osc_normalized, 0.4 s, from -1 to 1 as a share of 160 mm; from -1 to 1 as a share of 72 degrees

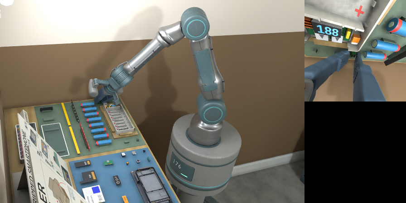R 341 -434 18, 5 -59 -81, 92 -28 26, 17. Base. Camera 1198 658 958, -63 -55 -55, -71 69 13

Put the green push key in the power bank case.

[0.001, -0.003, -0.001, 0.000, 0.000, 0.000, 0.72, 0.000, 0.000, 0.000]
